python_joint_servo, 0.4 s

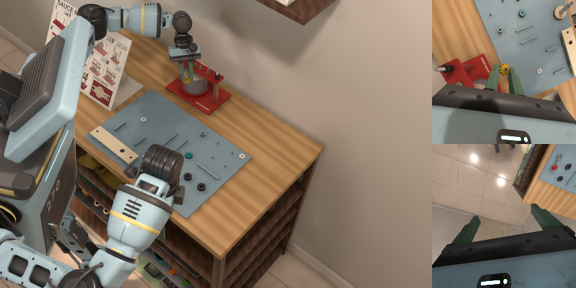R joints 110 25 -69 94 -76 115 -106, 417 -112 398, 0 1 -100, 0 100 1, 110. L joints 90 94 -87 80 117 -82 95, 337 608 180, 16 -39 -90, -93 -38 0, 20. Torso joints 513. Base. Camera 581 -732 1450, -5 63 -77, 99 15 5
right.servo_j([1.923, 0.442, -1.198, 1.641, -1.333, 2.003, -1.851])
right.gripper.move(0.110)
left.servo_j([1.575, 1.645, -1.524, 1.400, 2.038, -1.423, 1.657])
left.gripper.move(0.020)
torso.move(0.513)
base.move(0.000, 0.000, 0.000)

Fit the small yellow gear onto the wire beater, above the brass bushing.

left.servo_j([1.573, 1.647, -1.468, 1.219, 2.021, -1.426, 1.785])
left.gripper.move(0.011)
